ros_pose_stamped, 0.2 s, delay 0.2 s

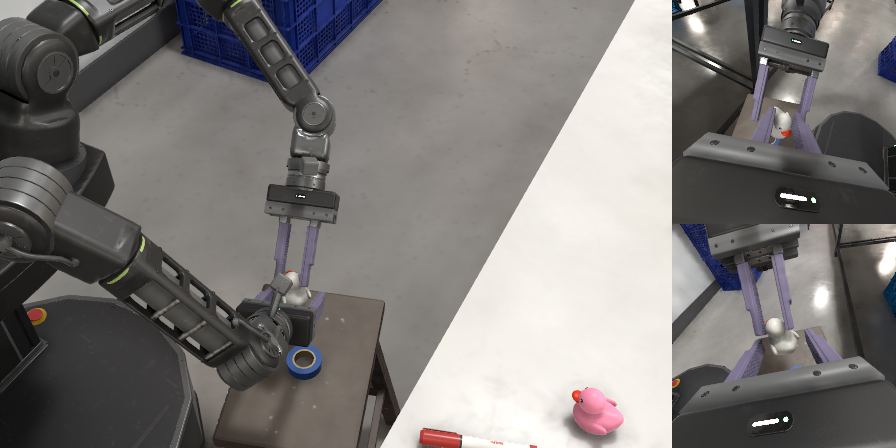R 478 231 638, -25 80 -54, 95 31 2, 70. L 467 243 668, 24 -74 -63, -95 -30 -1, 30. Camera 941 -417 1623, -35 60 -72, 87 49 -2
right_pose: {position: {x: 0.4785, y: 0.2307, z: 0.6377}, orientation: {x: -0.511, y: -0.714, z: -0.289, w: 0.380}}
right_gripper: {position: 0.0700}
left_pose: {position: {x: 0.4667, y: 0.2425, z: 0.6683}, orientation: {x: 0.728, y: -0.535, z: 0.349, w: 0.250}}
left_gripper: {position: 0.0299}

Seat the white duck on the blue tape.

right_pose: {position: {x: 0.4786, y: 0.2304, z: 0.6379}, orientation: {x: -0.511, y: -0.715, z: -0.289, w: 0.380}}
right_gripper: {position: 0.0300}
left_pose: {position: {x: 0.4669, y: 0.2427, z: 0.6683}, orientation: {x: 0.728, y: -0.535, z: 0.349, w: 0.250}}
left_gripper: {position: 0.0005}
